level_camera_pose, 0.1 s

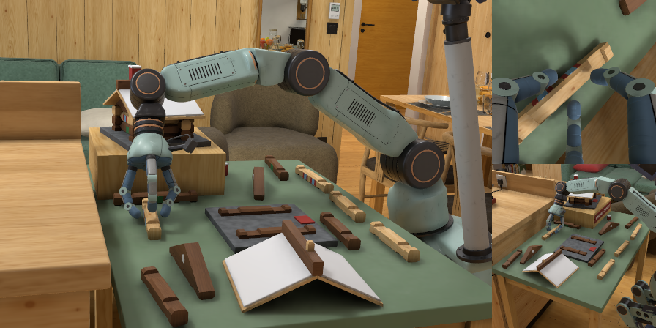R -163 393 1141, 12 84 -54, -76 -27 -59, 45, tips 0 -31 146, 26 15 147, -26 15 147. Base. Camera 426, 1 25 97, 100 -6 0
R459598535512584446424473441045t500500500i500500500m500500500 B500500500

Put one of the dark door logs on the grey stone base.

R459599536512584447424473441045
